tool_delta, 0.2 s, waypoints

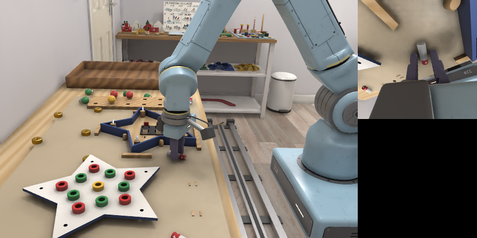R 4 388 710, 0 100 0, 44 0 90, 24. Base. Camera 1181, 1 38 92, 100 -3 0

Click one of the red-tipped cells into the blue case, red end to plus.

R500504503500500500476
